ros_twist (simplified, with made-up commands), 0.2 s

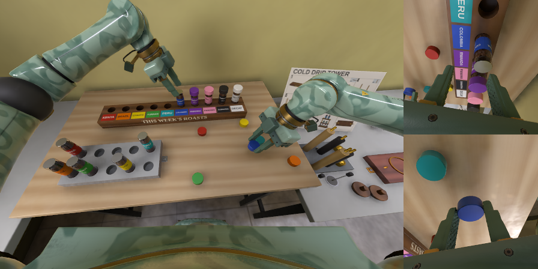R 386 -181 60, -7 37 -92, -98 -20 0, 36. L 577 91 141, -1 -42 -91, 100 -5 1, 49. Base. Head 0 56. Camera 162 -1 452, 56 0 -83, 0 -100 0

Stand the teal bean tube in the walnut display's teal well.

right_twist: {linear: {x: 0.143, y: 0.183, z: 0.081}, angular: {x: 0.15, y: 0.02, z: -0.22}}
right_gripper: {position: 0.024}
left_twist: {linear: {x: -0.126, y: 0.058, z: 0.013}, angular: {x: 0.03, y: -0.01, z: 0.25}}
left_gripper: {position: 0.049}
cmd_vel: {linear: {x: 0.000, y: 0.000}, angular: {z: 0.00}}
head: {pan: 0.00, tilt: 0.00}
